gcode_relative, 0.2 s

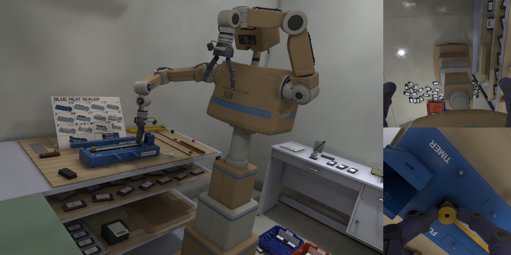R 339 -447 97, 0 0 -100, 74 67 0, 17, tips 0 -17 146, 0 17 146. L 342 59 524, 0 0 -100, 0 -100 0, 126, tips 0 75 146, 0 -74 147. Base. Camera 1171 761 600, -69 -68 -25, -72 68 15

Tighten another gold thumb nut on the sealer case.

T1 G91 G1 X-0.1 Y0.1 Z1.4 A0.0 B0.2 C16.1 S18.5
T1 M100 (thumb) 0.0 -12.3 3.7
T1 M100 (index) 0.0 15.6 5.6
